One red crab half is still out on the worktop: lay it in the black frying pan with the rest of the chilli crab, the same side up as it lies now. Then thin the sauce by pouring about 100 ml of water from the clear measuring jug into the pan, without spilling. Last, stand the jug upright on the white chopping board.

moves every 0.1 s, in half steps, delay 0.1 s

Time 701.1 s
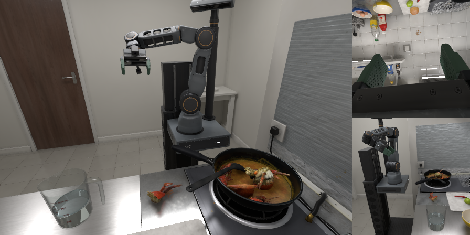C523 R459526436518558420596506526094e534494472

hold
R502504496500498502500
R503510492502496504500
R508518483505490508500
R512528477507484511500
R515538468512480515500
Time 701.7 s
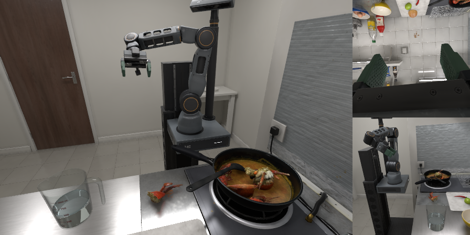C523 R460529433519561423595509531094e535494473

R516546460512476517500
R519548456512472519500
R519550456512472519500
R520550458514470519500
R520550458512470517500
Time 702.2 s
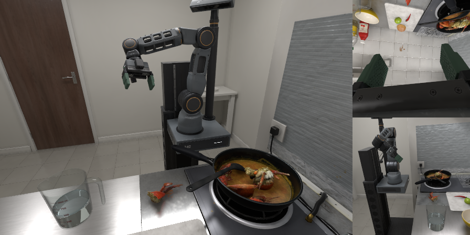C523 R465542422526572436582519554094e533494476

R517550456512470515500
R519550456512468515500
R519548456511468513500
R520548458509468513500
R518550458509468511500
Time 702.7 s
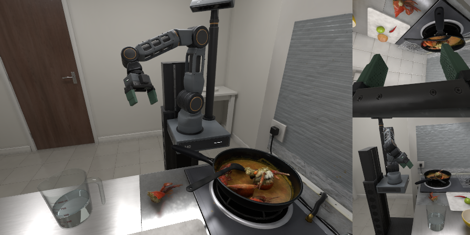C523 R470555411532583454559521578094e525493476

R517550456509468511500
R517548456509466509500
R520548458509466507500
R520550458509466507500
R519550456509466507500
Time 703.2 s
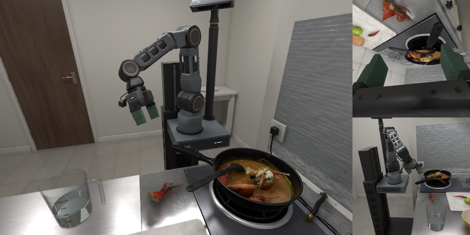C523 R475569399536589472530517594094e514493469

R519548456509466505500
R520548458510466503500
R520546458508464503500
R519546456508464501500
R521544453508466499500
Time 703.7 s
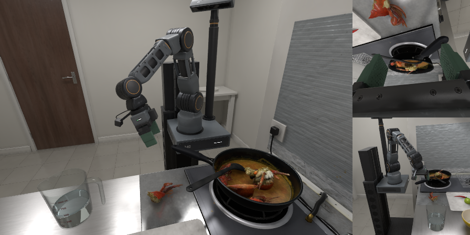C523 R480582387539592493497509600094e505496454

R521542451508466499500
R521538449508464497500
R521538449508464495500
R521534453508468495500
R518530460506474497500
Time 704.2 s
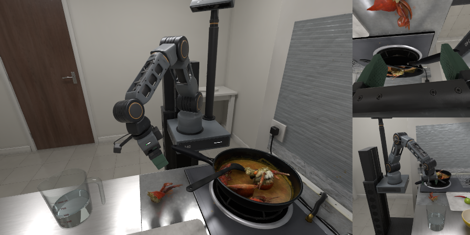C523 R485593374540591513465502594094e499505435

R513522470504480498500
R508514481504486498500
R505508489502492498500
hold
hold
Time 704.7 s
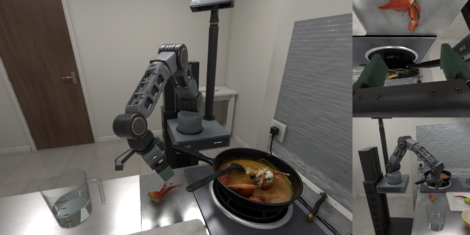C523 R488597368540589522452500588094e498512425

R500500500500500500462
R502510502
R505522506
R511540511
R514556515
R516564516500498500500
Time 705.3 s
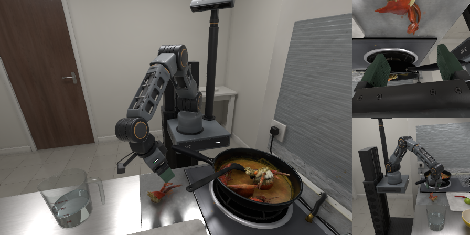C523 R489602370540589522452500588079e498512425

R514564515
R511556511
R509550507
R509542505
R508536503500500500461
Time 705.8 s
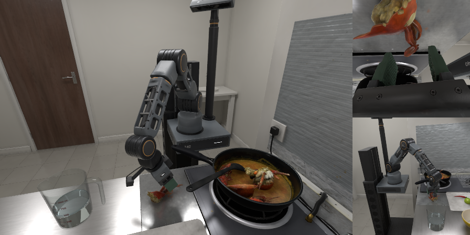C523 R493618373540589522451500587056e497517420

R506526503
R502518502
hold
R500502500
hold
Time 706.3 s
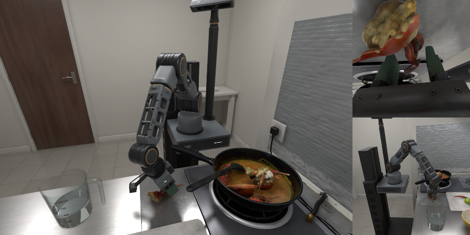C523 R494624374540589523451500587044e497519418

hold
hold
hold
hold
R500492500
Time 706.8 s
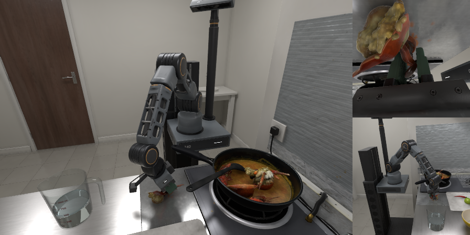C523 R494624374540589522451500587020e497519418

R500482500500500500496
R502466500
R504450502500502500500
R508432501500506502500
R512418503500510502500
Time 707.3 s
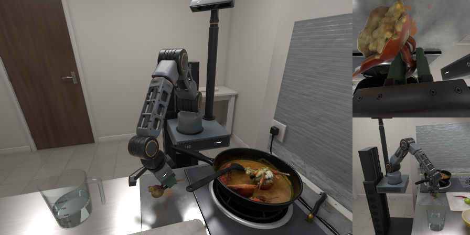C523 R494615374540589522452500588019e498516421

R520410502500512502500
R528408503500516502500
R543416505500520502500
R557426508500522502500
R571442508502524502500
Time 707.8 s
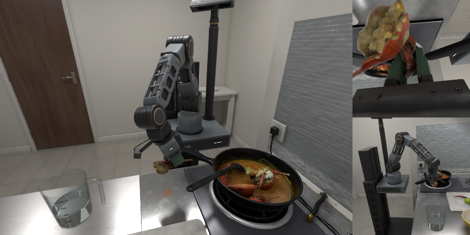C523 R503593375540590516465499594019e505504434

R583456509502524502500
R594472510500522502500
R600482513500522502500
R604492513500522500500
R604498513500522500500
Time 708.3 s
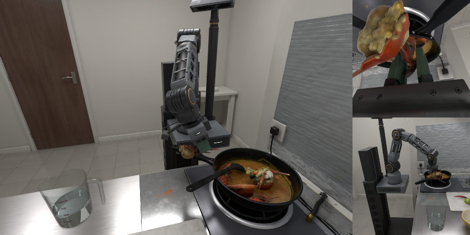C523 R526584377540591509486497599019e514497446

R606500513502524500500
R606502513502524500500
R606502513500522500500
R604502513500522498500
R604502513500522498500
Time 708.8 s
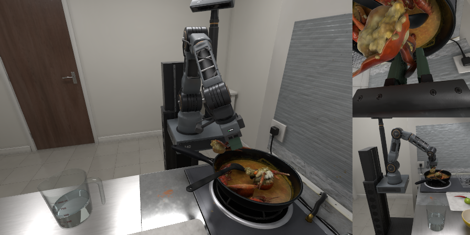C523 R554584381540592501507496600019e521495452

R602504511502522498500
R592504510502520498500
R576502510500518498500
R553500506500512500500
R535500504500508500500
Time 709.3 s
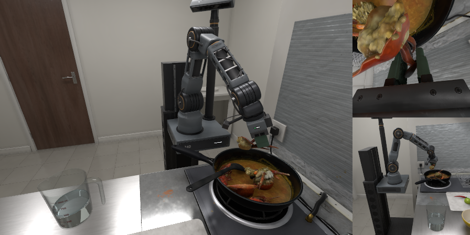C523 R578585384541591494525495597019e527496453

R518500500
hold
hold
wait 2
R500510502504504500500
R504522502508508497500
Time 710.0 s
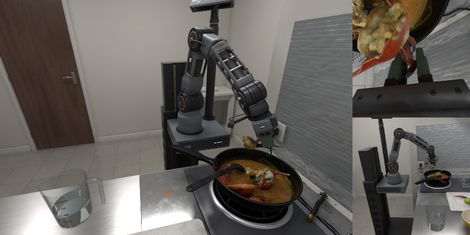C523 R581585384540591493528495596019e529496452

R508536503511514495500
R511548507515520492500
R511558509517524492500
R509564507517524494500
R506560503511520495500
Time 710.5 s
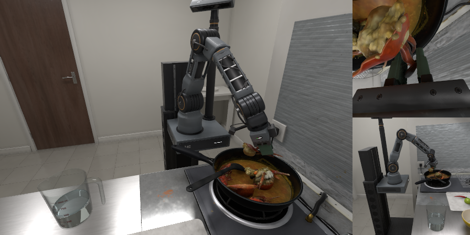C523 R583596385544590497541482590019e532498446

R504556502508514497500
R500548502504508500500
R500540500500506500517
R500526500
R500514500
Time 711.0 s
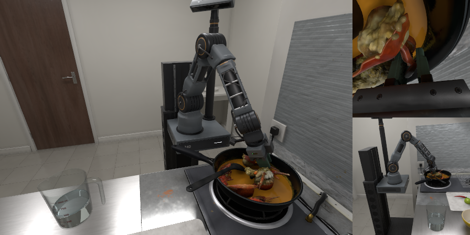C523 R584610386546589498551476582019e536503438

R500506500
hold
hold
hold
hold
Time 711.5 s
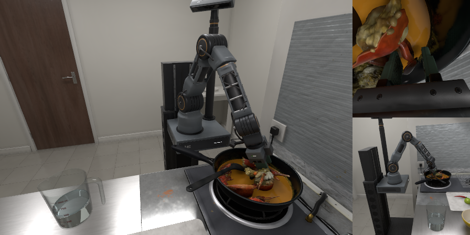C523 R584612386546589497551476582036e536503437

R498492500
R496482502500498500500
R492466505500494500500
R489450507500492500540
R481434508500486502540
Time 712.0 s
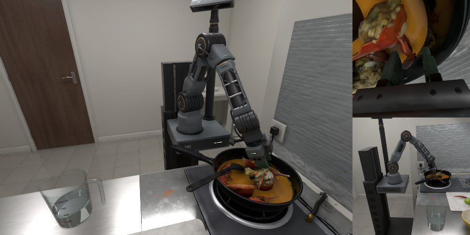C523 R584608386546589498550476583036e535502440

R471424507500482504540
R456422501497482506540
R441428494495482511540
R422442484494482517540
R409458476492484521500
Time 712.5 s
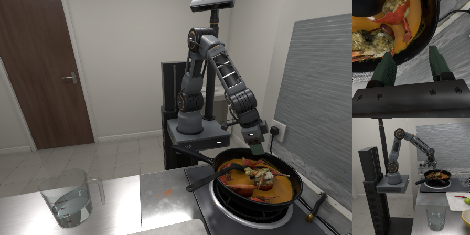C523 R574589387542591502538480590063e527496451

R400470471492486523500
R396478469492486523500
R396484465492486523500
R393488463492484523500
R391490464492484523500
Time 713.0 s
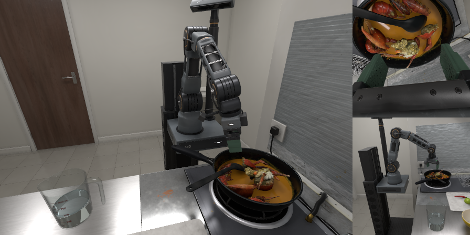C523 R548581380524597501527492596094e522495454

R392492468494486523500
R392494470495486525500
R390498472495486525500
R390502474497484525500
R389504476497484525500
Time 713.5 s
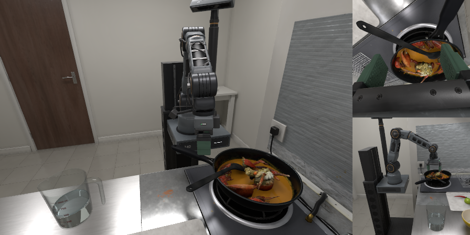C523 R519579372504600497515502599094e518496451

R387506478497484525500
R387506478497486525500
R389506478499486524500
R389510478501484524500
R393516478499484524500
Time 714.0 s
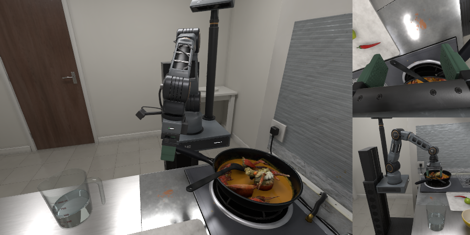C523 R490580367483598495500505600094e513497446

R397524477499486526500
R405538478501486526500
R409550478503486524500
R423556480502488522500
R438552483500488518500
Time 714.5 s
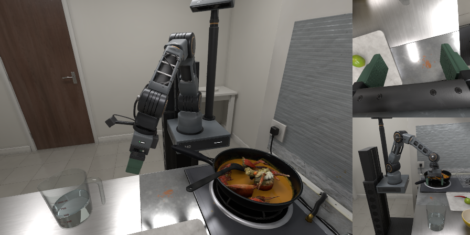C523 R464587361463593492486503599094e506502437

R458540488499492512500
R473526493501494508500
R487514495
hold
hold
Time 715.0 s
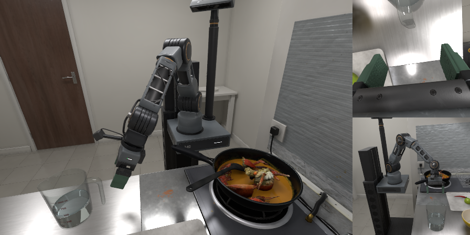C523 R453596359455589490479500598094e502507430

R500500500
R498502500500500502460
R490506499500502500460
R479514496500502500460
R459524490500502498500
R444532488500502498468
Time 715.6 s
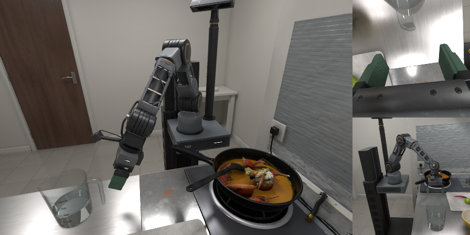C523 R451597358454588491480500598085e501508429

R440534488500502498500
R442532488500502498500
R451528489
R459522492500500498460
R473514495500500498460
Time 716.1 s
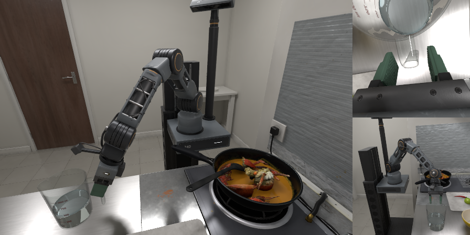C523 R436606355456589492482500598053e492516423

R484508498500500500460
R492504499500500500465
hold
hold
hold
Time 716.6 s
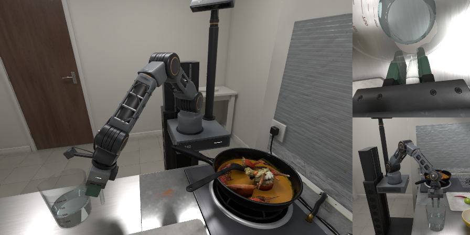C523 R432608355457590492482500598022e490519421

R500494500
R502488500
R508474501500498500500
R517458504500494502500
R527444507500488502500
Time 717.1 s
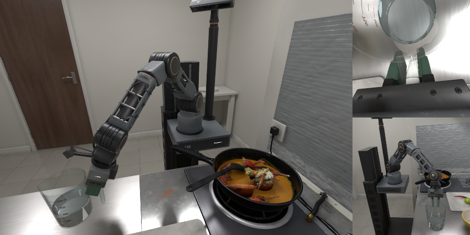C523 R433606355459591492481500598022e490518422

R538430512500482502500
R550422515500476500500
R558418518500472500500
R564422519502468500500
R569426521502466498500
